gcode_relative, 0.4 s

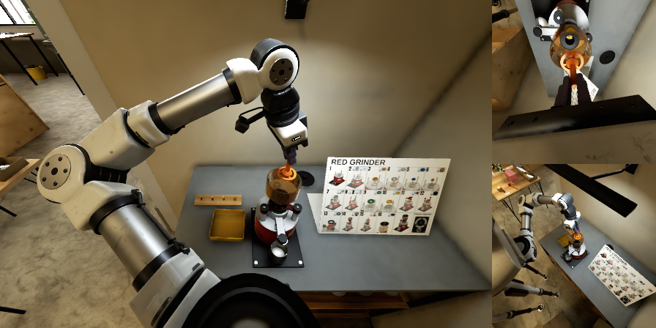R 590 -84 374, 10 -30 -95, 94 33 0, 12. Base. Head 4 44. Camera 252 6 665, 72 5 -69, 6 -100 0

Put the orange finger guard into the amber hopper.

G91 G1 X-1.0 Y1.3 Z-8.3 A0.0 B0.0 C0.0 S0.0
